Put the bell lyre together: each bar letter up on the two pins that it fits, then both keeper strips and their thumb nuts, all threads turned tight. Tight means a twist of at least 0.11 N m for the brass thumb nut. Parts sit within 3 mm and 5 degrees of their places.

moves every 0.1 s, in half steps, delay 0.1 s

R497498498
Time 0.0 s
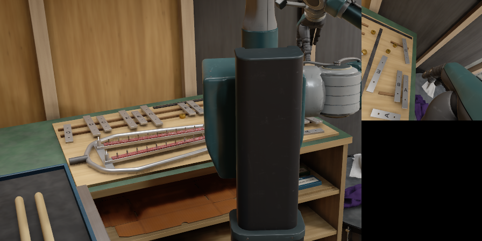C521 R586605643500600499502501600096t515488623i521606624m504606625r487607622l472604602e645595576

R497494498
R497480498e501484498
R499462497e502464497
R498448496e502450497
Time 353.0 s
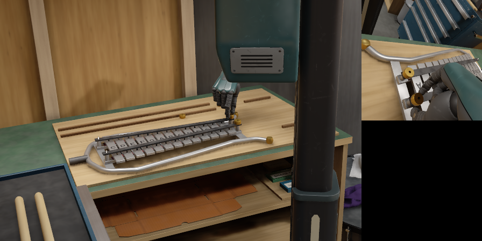C521 R531656662499600497459497409014t515528624i514569626m507544566r490542559l478541554e585595623

R501498529i500498499
R516498524i500497499
R527498514
R533500499i501497500
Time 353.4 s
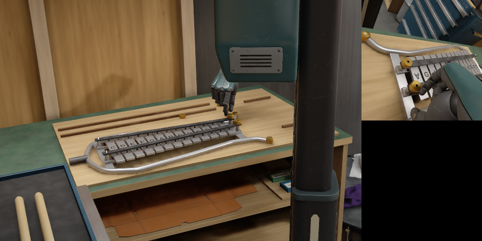C521 R533656668498600497458497409013t515528624i515568625m507544566r490542559l478541554e582594626

R534500483i501497500
R526500469
R511500462i500502501
R493500465i499504501
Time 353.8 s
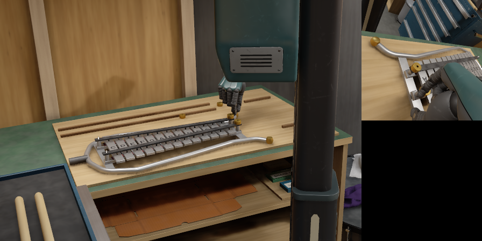C521 R538656664498600498458497409010t515528624i516561624m507544566r490542559l478541554e587594622

R479500473i499506501
R471500487i499504500
R468498499i499505501
R469498512
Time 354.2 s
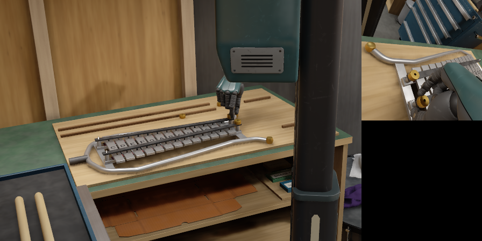C521 R535656660499600497459497409012t515528624i515567625m507544566r490542559l478541554e587595621

R476498520
R489500526
R500498526i500497499
R514498523i500497499
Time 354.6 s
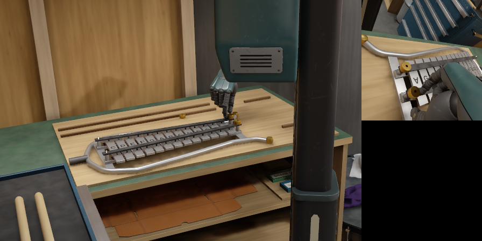C521 R530656665499600497459497409014t515529624i515570626m507544566r490542559l478541554e583595625

R526498516i501496499
R533500499i501496499
R534500483
R529500468
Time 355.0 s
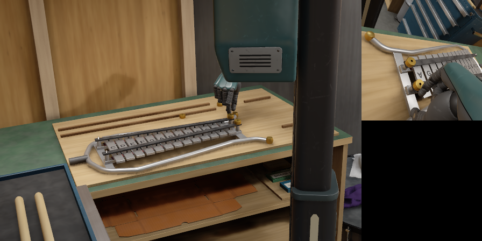C521 R535656667498600497458497409010t515528624i515563624m507544566r490542559l478541554e584594625

R514500462i500502501
R496500460i499504501
R481500465
R468502480i499503501m500499501
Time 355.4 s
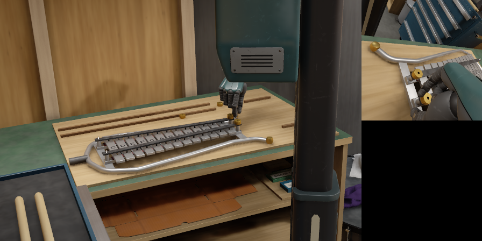C521 R537656661499600498458497409011t515528624i515565625m507544566r490542559l478541554e588595621

R464502494i500500501m500500502r500500502l500500502
R476502502m500501504r499500503
Rt500499501i500499500m500501504r499500503
Rm500501504r500500502l500500502
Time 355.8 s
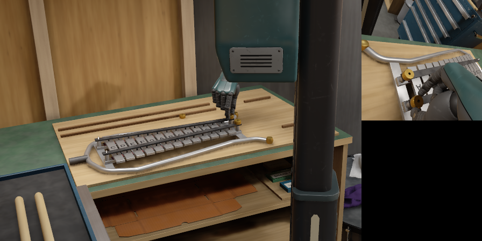C521 R532657660499600497459497409012t515528624i515566626m507545569r490542562l478541555e586596621

Rr500500502
R499498497t500501500i500498500m499499504r500498504l501498504
Rt500506500i501494500
Rm500499502l501499502
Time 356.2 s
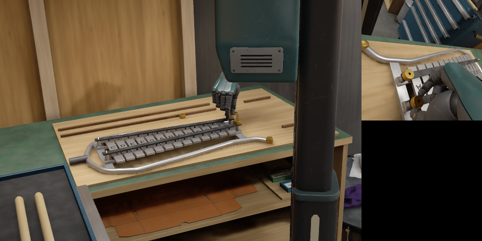C521 R532656660499600497459497409012t515528625i515565626m506544573r490541565l478539559e586596621

Rt500503500i500498500
Rt501508497i501491497m500500499r500500499l500500499
R499500497t502517494i503482493m500500497r500500497l500500498
Rt503526490i505474489l501500497
Rm500500497r500500497
Rm500500497r500500497l501501497
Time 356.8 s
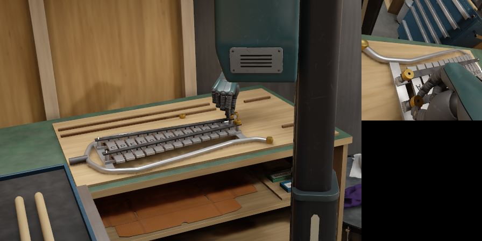C521 R532656660499600497459497409006t515531624i515561625m506544572r490540564l479539557e586596621

Rm500500497r500500497
Rm500500497r500500497l500500498
Rm500500497r500501497l500500498
hold
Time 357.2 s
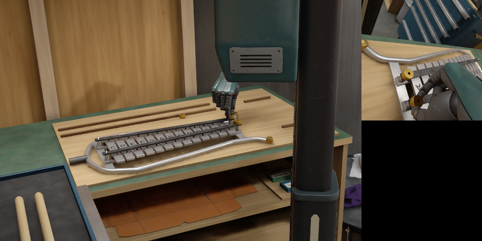C521 R532656660499600497459497409006t515532624i515561625m506544568r490540560l479540554e586596621

Rm500500497r500501497l500501498
hold
Rm500500497r500501498l500501498
R502498497500512500500
R502498497500548500500
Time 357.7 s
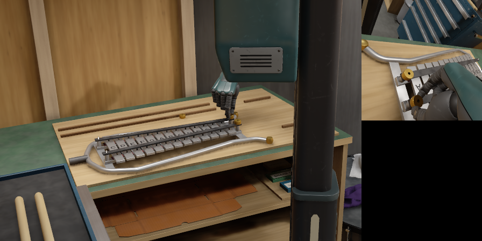C521 R531656660499600497458497409006t515532624i515561625m507544564r490541557l478541551e586596621

R502498497500584500500m500501499r500502499l500501500
R502498497500602500500
R502498497500606500500
R502498497500608500500
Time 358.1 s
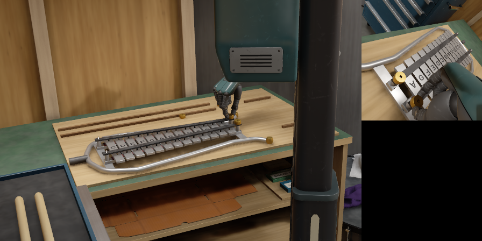C521 R532656660498600498422497438007t513532624i516561625m507545562r490543556l478542551e590601610

R500498496500608500500
R500498496502606501500t507525490
R500498496502606501500
R500498496502606501500
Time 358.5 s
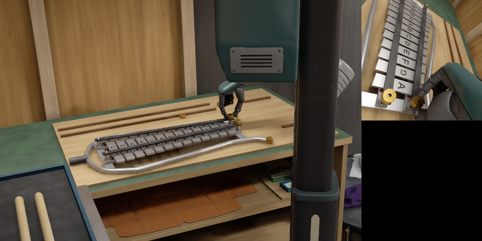C521 R532656660498600500401498515007t513532624i516562625m507545562r490543556l478542551e592610583

R500498496500608500500e440550398
R499498495500608500500e437544412
R499498495500608500500e454528434
R499498495500606500500e468516460
